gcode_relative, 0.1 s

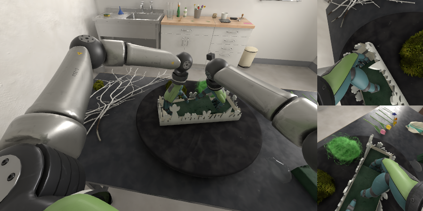R 639 186 119, -1 44 -90, 66 -67 -33, 78, tips 15 0 125, 22 93 125, 4 93 125, -12 94 121, -27 95 107. L 556 284 87, 26 -40 -88, 71 -54 46, 77, tips 15 0 125, 21 -92 125, 4 -93 125, -13 -93 121, -27 -93 108. Camera 114 52 556, 56 45 -69, 63 -78 0

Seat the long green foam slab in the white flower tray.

T1 G91 G1 X1.2 Y-1.5 Z-0.1 A0.0 B0.0 C0.0 S63.4
T2 G91 G1 X-1.4 Y1.3 Z0.0 A0.0 B0.0 C0.0 S62.1
